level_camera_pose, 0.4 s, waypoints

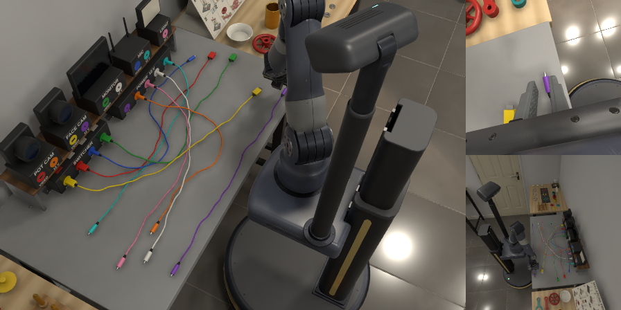R 177 1263 1156, 22 87 44, 89 0 -45, 20. Base. Camera 1320, 0 83 56, 100 0 0
R544816539522587544589500455020 B500500500

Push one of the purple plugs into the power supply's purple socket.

R545827539522587543589500454020
